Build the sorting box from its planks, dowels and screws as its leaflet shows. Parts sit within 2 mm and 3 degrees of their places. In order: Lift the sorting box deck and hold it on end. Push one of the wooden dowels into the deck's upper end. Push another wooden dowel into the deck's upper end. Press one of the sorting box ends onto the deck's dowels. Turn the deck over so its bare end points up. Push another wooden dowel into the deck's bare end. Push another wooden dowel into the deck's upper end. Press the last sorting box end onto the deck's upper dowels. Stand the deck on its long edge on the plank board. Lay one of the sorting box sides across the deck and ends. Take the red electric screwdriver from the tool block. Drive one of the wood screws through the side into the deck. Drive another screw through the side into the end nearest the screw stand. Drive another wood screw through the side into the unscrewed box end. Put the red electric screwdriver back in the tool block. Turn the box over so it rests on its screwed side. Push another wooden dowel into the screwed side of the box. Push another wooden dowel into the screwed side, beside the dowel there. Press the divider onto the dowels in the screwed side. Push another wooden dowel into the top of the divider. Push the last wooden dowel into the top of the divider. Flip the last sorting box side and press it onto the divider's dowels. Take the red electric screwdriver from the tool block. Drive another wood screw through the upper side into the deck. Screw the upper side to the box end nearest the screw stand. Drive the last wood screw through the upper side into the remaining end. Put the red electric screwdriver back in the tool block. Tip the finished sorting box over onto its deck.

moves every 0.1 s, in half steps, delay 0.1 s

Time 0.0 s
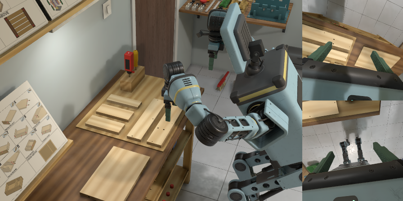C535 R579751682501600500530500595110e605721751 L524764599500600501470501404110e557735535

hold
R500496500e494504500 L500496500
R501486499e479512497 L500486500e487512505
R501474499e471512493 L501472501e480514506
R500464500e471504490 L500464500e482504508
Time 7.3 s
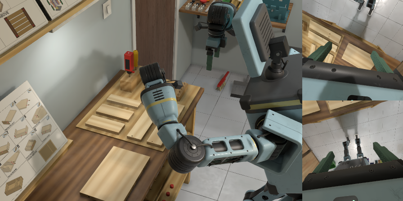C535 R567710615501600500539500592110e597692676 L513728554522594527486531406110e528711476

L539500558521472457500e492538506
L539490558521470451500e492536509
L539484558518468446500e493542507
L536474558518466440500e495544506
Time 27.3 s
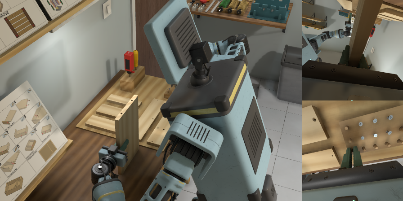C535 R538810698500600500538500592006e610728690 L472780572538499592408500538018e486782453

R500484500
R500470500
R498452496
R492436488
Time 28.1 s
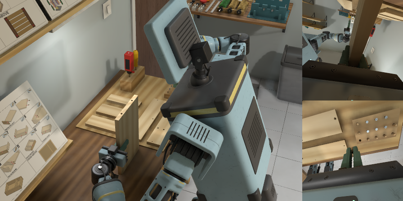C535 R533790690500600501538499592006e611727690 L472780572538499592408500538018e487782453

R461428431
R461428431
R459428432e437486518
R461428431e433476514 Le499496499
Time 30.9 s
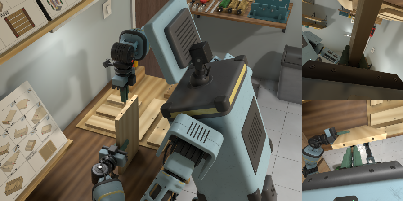C535 R474732574501600500538499593006e511689642 L472780572539499592408500539018e486782453

R499514499
hold
hold
hold
R495504493
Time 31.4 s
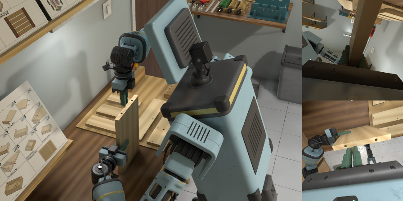C535 R474734573500600500538500593006e510690641 L472780572539499592408500539018e486782453

R492506488
R488510481e494498480
R486514476
R488516481
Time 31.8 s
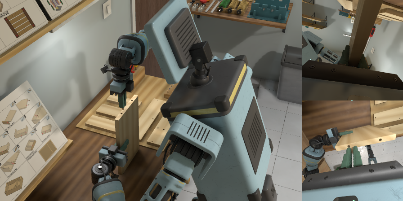C535 R472736570500600500538500593006e509690639 L472780572539499592408500539018e486782453

R492518488
R496518496
R499518499
R500514500
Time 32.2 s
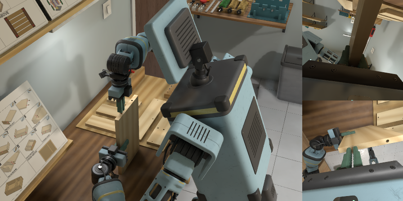C535 R471739568500600500538500593006e507692636 L472780572539499592408500539018e486781453

R499514499
hold
hold
hold
R499500499
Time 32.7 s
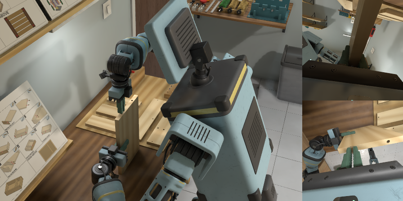C535 R471740568500600500538500593006e507692636 L472780572539499592408500539018e486781453

hold
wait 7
R500500500500500500514
hold
hold
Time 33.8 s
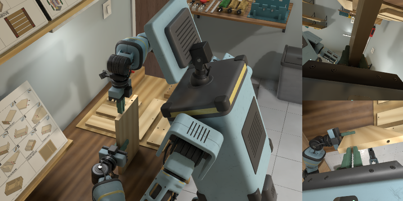C535 R471740568500600500538500593007e507692636 L472780572539499592408500539018e486781453

hold
R499496501
R499488501
R499480499
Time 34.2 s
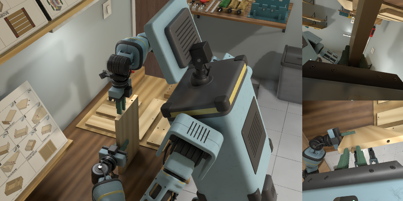C535 R471740568500600500538500593020e507692636 L472780572539499592408500539018e486781453

R501472499
R500476500
R500488500
hold
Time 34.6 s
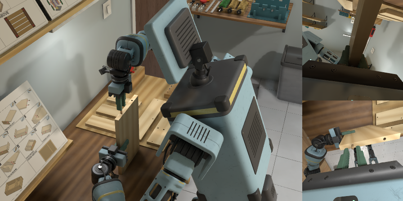C535 R471735568500600500538500593020e508690635 L472780572539499592408500539018e486781453

hold
R500502500500500500480
hold
hold
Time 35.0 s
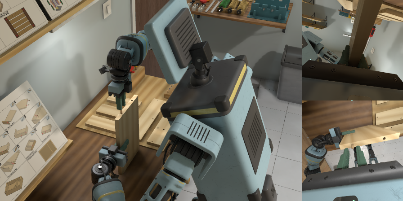C535 R471735568500600500538500593016e508690635 L472780572539499592408500539018e486781453

R497500500
R497504500
R500510500
R500518500
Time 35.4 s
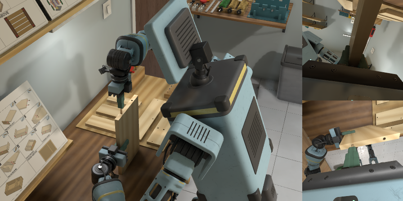C535 R471735568500600500538500593000e508690635 L472780572539499592408500539018e486781453

R499522501
R499524501
R499532501
R497538500
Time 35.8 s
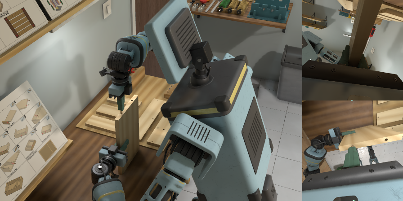C535 R471738568500600500538500593000e507691636 L472780572539499592408500539018e486781453

R497542500
R497544500
R496544502
R496542502
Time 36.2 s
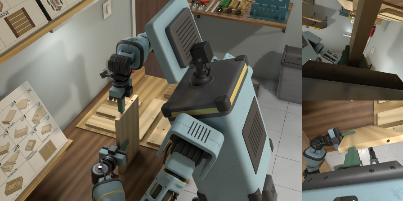C535 R472740568499600500538501593000e507693636 L473780572539499592408500539018e486781453

hold
R496540502
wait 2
R496530502
R497516503
R497494506
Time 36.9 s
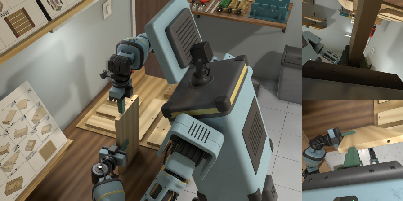C535 R472740568500600500538500593000e507693636 L473780572539499592408500539018e486782453

R503470514
R518458539e525474534
R534466567
R539480588
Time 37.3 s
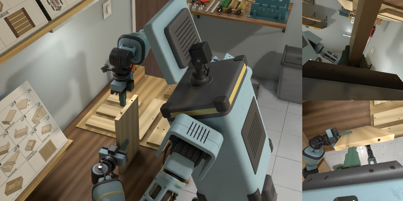C535 R474734574500600500538500593000e509690640 L472780572539499592408500539018e486782453

R543488597
R546492600
R548492602e564506587
R548492602e573506584
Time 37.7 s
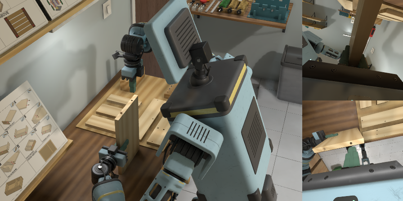C535 R483732595500600500538500593000e519691658 L472780572539499592408500539018e486782453

R546494600
R545500599501502499500
R543504597
R543514595e577532561
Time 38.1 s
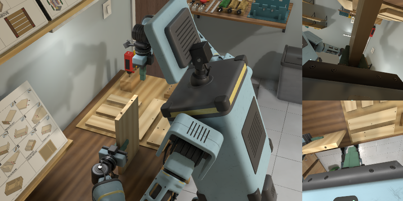C535 R493731616500600500538500592000e535694676 L472780572539499592408500539018e486782453

R542524590e578534554
R539534588e578540548
R537542586499500499524e581544542
R536552582
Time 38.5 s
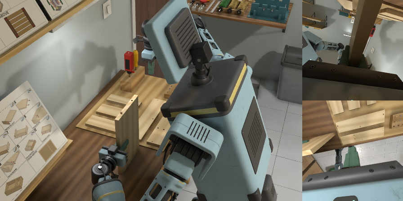C535 R502736636500600500538500592000e552702688 L472780572539499592408500539018e486782453

R536562579
R535570576
R534574575
R533576574
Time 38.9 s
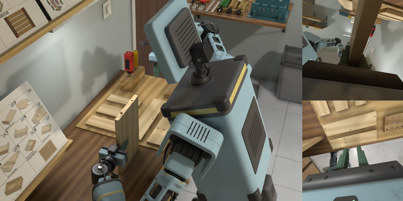C535 R510750653500600499538501592024e570713695 L472780572539499592408500539018e486781453

R531576575
R534576575
R534576575
R534576575
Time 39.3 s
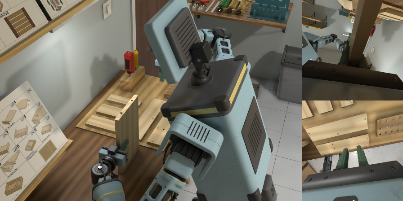C535 R517767669500600499538501592024e587722696 L472780572539499592408500539018e486782453

R534576575
R533576574
R533576574
R531574575
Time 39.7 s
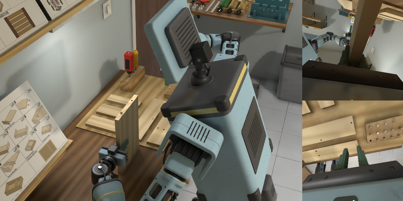C535 R524783686500600499538501592024e600726694 L472780572539499592408500539018e486781453

R531572572
R526560560
R519542542503500500500
R511522521
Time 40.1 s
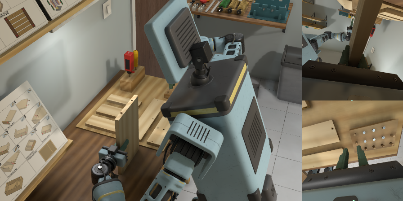C535 R530797700500600499538501592024e605727692 L472780572539499592408500539018e486782453

R505506507
hold
hold
R499512499
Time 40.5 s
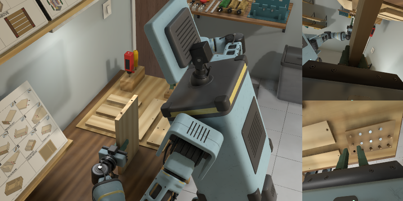C535 R531799701500600500538500592024e606727692 L472780572538499592408500538018e486781453

R499526499
R499538499500502500500
R500542500
R500536500
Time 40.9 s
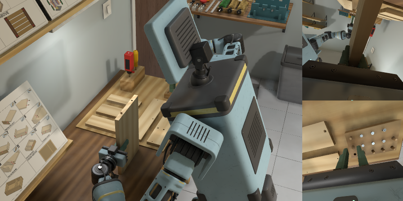C535 R531805701500600500539500592024e605728692 L472780572538499592408500538018e487782453

R500524500
R500512500
hold
hold
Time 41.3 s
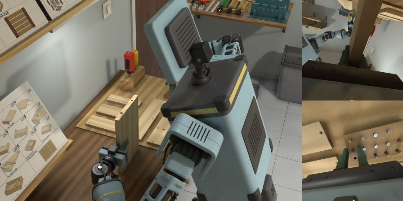C535 R531810701500600500539500592024e604729693 L472780572538499592408500538018e487782453

R500500500500500500476
hold
hold
hold
R500496500
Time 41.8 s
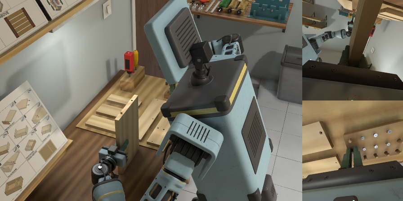C535 R531810701500600500539500592006e604729693 L472780572538498592408500538018e487782453

R500484500
R499470499
R497452494
R494438486
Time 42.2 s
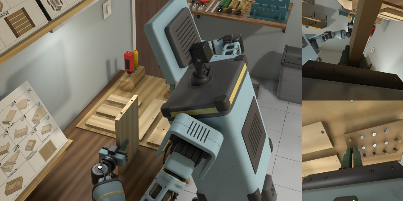C535 R531806701500600500539500592006e604728693 L472780572538498592408500538018e487782453

R486430468
R477428449
R472430436
R469430430
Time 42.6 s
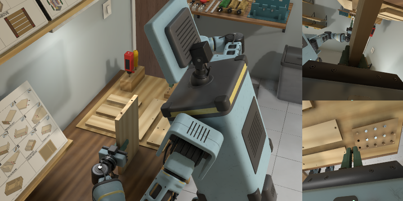C535 R528792695500600500539500592006e605727692 L472780572538498592408500538018e487782453

R468428429
R468428429e454486512 Le497498497
R468430429e448478512
R466426428
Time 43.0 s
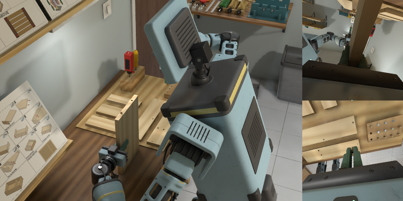C535 R521777680500600500539500592006e597726694 L472780572538498592408500538018e486782453

R467426426
R467430426
R468430429
R468430429
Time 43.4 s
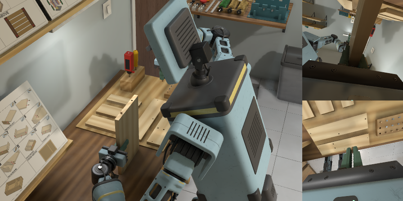C535 R514760664500600501539499592006e583720696 L472780572539498592408500539018e486782453

R468428429e425456490 Le497498500
R466430428e423450483
R466434425e421448476
R466440425
